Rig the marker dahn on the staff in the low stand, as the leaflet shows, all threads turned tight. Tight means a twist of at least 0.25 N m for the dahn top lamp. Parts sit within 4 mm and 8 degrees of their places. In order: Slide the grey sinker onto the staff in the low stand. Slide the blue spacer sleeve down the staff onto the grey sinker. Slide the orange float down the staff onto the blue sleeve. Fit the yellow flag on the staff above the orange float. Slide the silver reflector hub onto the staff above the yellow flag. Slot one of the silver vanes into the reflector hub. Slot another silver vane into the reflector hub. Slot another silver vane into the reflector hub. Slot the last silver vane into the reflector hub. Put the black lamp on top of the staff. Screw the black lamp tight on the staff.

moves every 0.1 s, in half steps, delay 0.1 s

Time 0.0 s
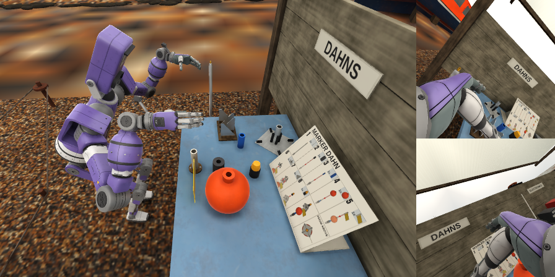C544 R482615402581527552559459430096t515488623i521606624m504606625r487607622e409670348 L470636543543522412410500456096t515512623i521394624m504394625r487393622e387691569

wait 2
Li501500500r500511501
Li502500500m501500500r500542494
Li502500500m502500500r502563467
Lr503550448
Lr503523456
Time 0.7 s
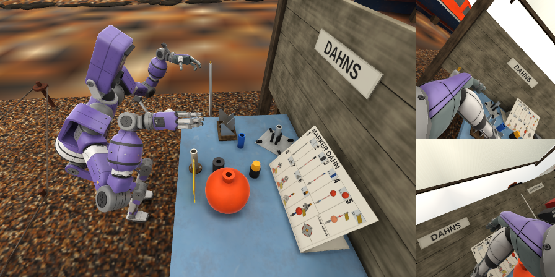C544 R482615402581527552559459430096t515488623i521606624m504606625r487607622e409670348 L470636542543522412410500456096t515512623i523395624m505394625r488450602e387691569

Lr501504479
Lr500501493
Li500502501r500499496
R502502496502498499500 L503504490t500494501i500508501m500506500
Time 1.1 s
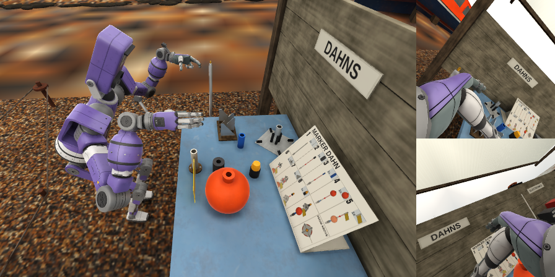C544 R482615402581527552559459430096t515488623i521606624m504606625r487607622e409670348 L470636542543522412410500456096t515512623i523394624m506394625r490461568e387691569

R504502489506494498500 L508510477503502500500t500489501m500511500
R508504477511488494500 L515518456506504501500t500492501m500505500
R510506467517482490500 L522524436508506501500t500495500i501503500m500505500
R510510453522478489500 L528532417510508503500t500496501i500503500r500500499
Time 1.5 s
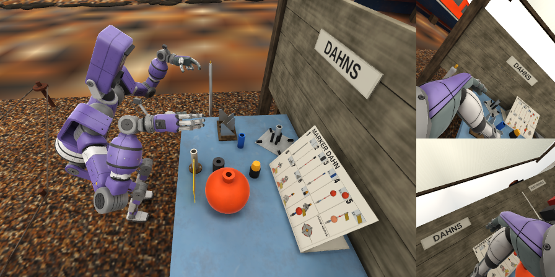C544 R483616399578521559562461432096t515488623i521606624m504606625r487607622e402675346 L473639536541524412409501458085t515503624i523403625m506402625r490460566e389691568

R503512440524474492500 L531536407510510503500t500491501i500505501m500505500r500500497
R488516424524472495500 L533538400511510502500t500498500i500501500m500501500r500501500e535504484
R469518411523474498500 L533540400512510503500t500503499i500499500r500500501e543506478
R449520408520476503500e420528497 L531540402511510504500
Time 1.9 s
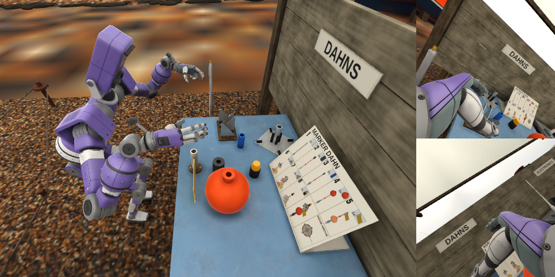C544 R482618386566507575573469439096t515488623i521606624m504606625r487607622e386682344 L479647516534532412406502465076t515497625i523406626m506406625r490460565e396692565

R436520411516478508500e438532507 L534540402510510503500
R421520421508480511500e457532512 L534540402511510502500t500501500
R412520436501480514500 L534540402512508503500
R406520451496482518500 L533538403512508503500
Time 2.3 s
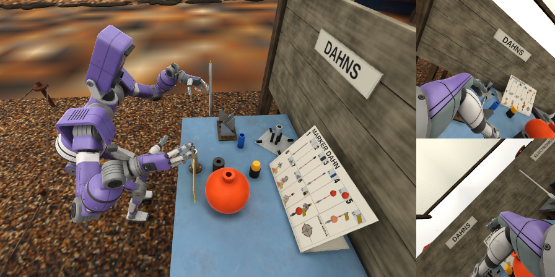C544 R469622370556502583581478446096t515488623i521606624m504606625r487607622e377687345 L485655498527539412404502471082t515502624i523405626m506405625r490460566e404693560

R400522460490484520500 L533538400511510502500
R397524469486486521500 L533540400511510502500
R393524477482486523500 L535540399512510503500
R391526484478486524500 L535540399512508503500
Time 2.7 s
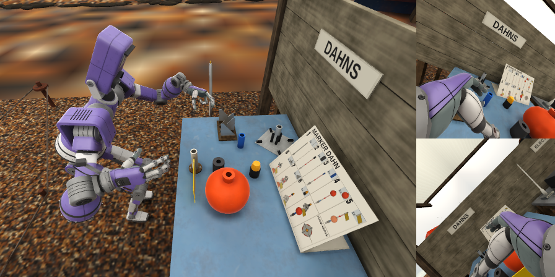C544 R449626361546513588589486456096t515488623i521606624m504606625r487607622e370689346 L492664477520547414402503478082t515502624i523405626m506405625r490460566e415695548

R392526493475486524500 L533540400511508502500
R403522500475488524500 L531538402510508503500
R409520505474490522500 L533538400510510503500
R426518505479492518500e468478491 L533540400512510503500
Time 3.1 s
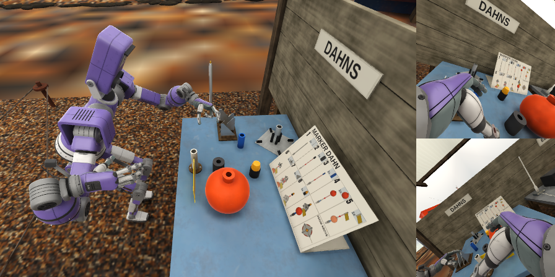C544 R426632359535533588594495465096t515488623i521606624m504606625r487607622e365687345 L498672456514554417401502485082t515502624i523405626m506405625r490460566e425695533

R451514504484492512500e461480494 L533540403512508503500e534480435
R472508503489494508500e472484496 L532536406510508503500e535468446
L529534418508508501500e530468453
L523528438506506501500e521478457
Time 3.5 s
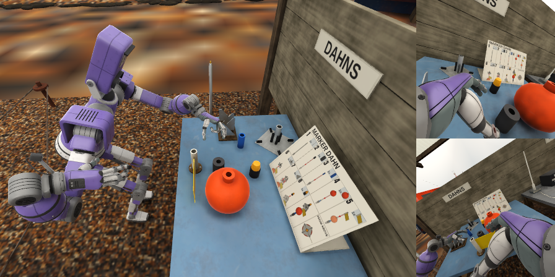C544 R414635359527547584595499470096t515488623i521606624m504606625r487607622e358683344 L506682433505562422400501494082t515502624i523405626m506405625r490460566e434688517

L517520455506504501500
L509510476
hold
hold
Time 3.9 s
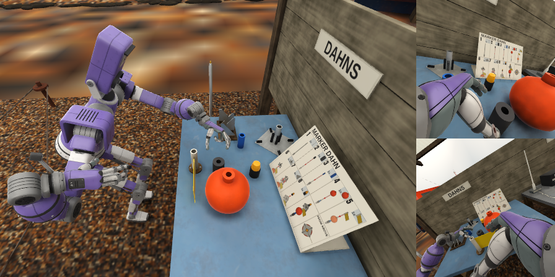C544 R414635359526547584595500470096t515488623i521606624m504606625r487607622e358683344 L508686424503565424400500497082t515502624i523405626m506405625r490460566e436686511

hold
hold
L502508489
L502518476
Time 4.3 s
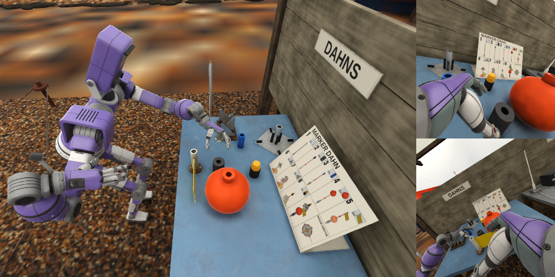C544 R414635360526547584595500470096t515488623i521606624m504606625r487607622e358683344 L509686424503564424400500496082t515502624i523405626m506405625r490460566e436687511

L504530462
L504536455498498501500
L503538453
L502536456
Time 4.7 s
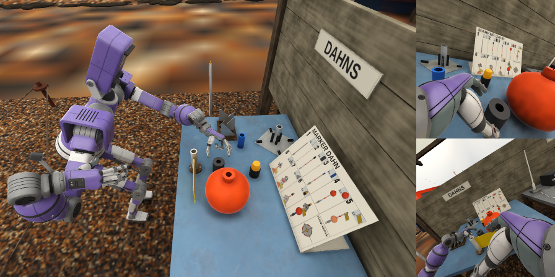C544 R414635360526547584595500470096t515488623i521606624m504606625r487607622e358683344 L509693415503564423400500496082t515502624i523405626m506405625r490460566e435688504

R498500501 L502530466e503494478
L502522473e508486491
L502510486e507488500
hold
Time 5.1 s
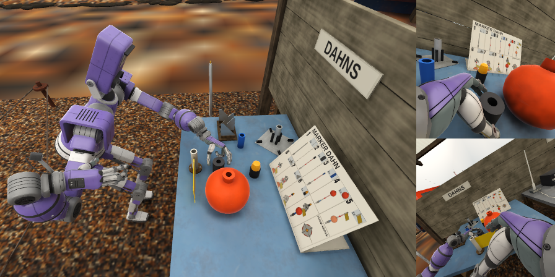C544 R414635360526547584595500470096t515488623i521606624m504606625r487607622e358683344 L510698409503564423400500495082t515502624i523405626m506405625r490460566e435686501

hold
L498500501t500497500i500501500m501503500
Lt500494500i500504500m501505500
Lm500505500
Lt500495500i500504500m500505500
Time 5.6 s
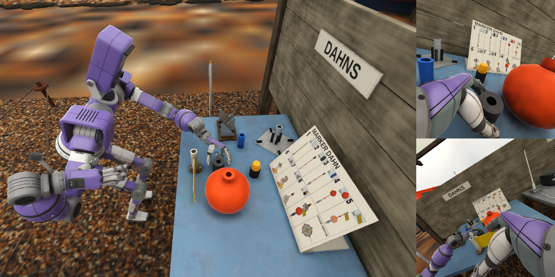C544 R414635360526547584595500470096t515488623i521606624m504606625r487607622e358683344 L509698409503564423400500495075t515498624i523407626m507408625r490460566e435687501

Lt500495500i500504500m500505500
Lt500495500m500505500
Lt500495500i500504500m500505500
Lt500495500i500504500m500505500
